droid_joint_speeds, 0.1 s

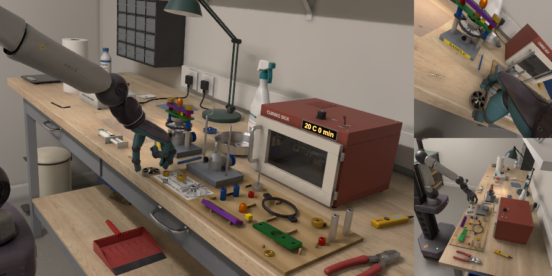R joints -41 -2 -37 121 -15 25 20, 469 19 28, 0 0 -100, 100 -9 0, 57, tips 15 11 125, 24 82 125, 6 83 126, -10 40 66, -22 39 59. Torso joints 521. Base. Camera -73 -907 456, 58 75 -31, 80 -59 7

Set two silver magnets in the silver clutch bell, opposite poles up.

[0.01, -0.06, 0.04, -0.07, -0.04, 0.12, 0.03, 0.41, 0.000, 0.000, 0.000, 0.000, 0.000, 0.000, 0.000, 0.000, 0.000, 0.000, 0.000, 0.000, 0.000, 0.000, 0.000, 0.000, 0.000, 0.000, 0.00]
